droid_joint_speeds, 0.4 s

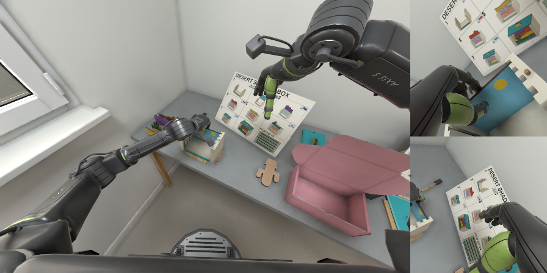R joints 102 46 -71 117 -105 98 -113, 457 -162 355, 0 0 -100, 100 0 0, 96, tips 15 -12 123, 21 106 124, 4 106 125, -13 107 122, -28 104 102. L joints 52 25 -64 101 20 -62 36, 567 22 111, 33 0 -95, -82 50 -29, 0, tips 21 -45 123, 21 -77 125, 6 -44 74, -10 -40 67, -21 -39 60. Torso joints 430. Base. Head 2 48. Camera 102 1 597, 66 2 -75, 3 -100 0

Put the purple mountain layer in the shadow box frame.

[0.00, 0.00, 0.00, 0.00, 0.00, 0.00, 0.00, 0.00, 0.000, 0.000, 0.000, 0.000, 0.000, 0.000, 0.000, 0.000, 0.000, 0.000, 0.000, 0.000, 0.000, 0.000, 0.000, 0.19, 0.21, 0.11, 0.10, 0.35, -0.05, -0.15, 0.99, 0.000, 0.003, 0.000, 0.000, 0.000, 0.000, 0.000, 0.000, 0.000, 0.000, 0.000, 0.000, 0.000, 0.000, 0.000, 0.000, 0.000, 0.000, 0.000, 0.00, 0.00]
